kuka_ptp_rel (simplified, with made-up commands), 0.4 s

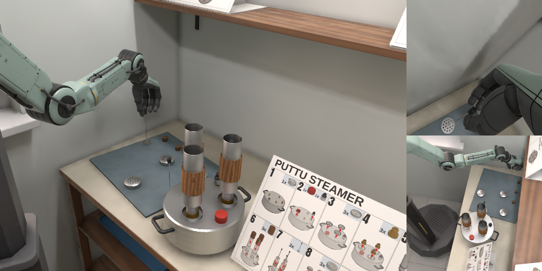R joints 47 32 67 5 -62 -9, 590 -492 159, 0 0 -100, 77 -63 0, 21, tips 19 36 148, 27 76 150, 5 76 150, -16 77 145. Torso joints 827. Base. Camera -641 -213 752, 80 -35 -49, -38 -92 3

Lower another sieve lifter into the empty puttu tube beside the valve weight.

PTP_REL {A1 0.08, A2 0.18, A3 -0.49, A4 0.42, A5 0.21, A6 -0.67}
GRIP(18.0)
SET_thumb({thumb_x 0.2, thumb_y 3.3, thumb_z 0.0})
SET_index({index_x -0.6, index_y -3.5, index_z -0.5})
SET_middle({middle_x 0.0, middle_y -3.6, middle_z -0.1})
SET_ring({ring_x 0.0, ring_y -3.0, ring_z 0.0})
